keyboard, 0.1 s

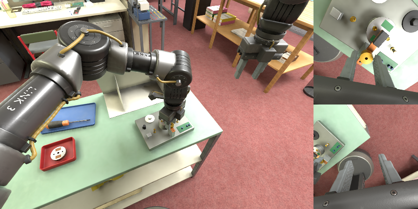R 307 326 418, 0 100 0, 100 0 -4, 50. L 60 542 363, 0 100 0, 63 0 78, 31. Base. Camera 648, 0 76 66, 100 0 0

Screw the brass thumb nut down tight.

L> s1 q13 x1
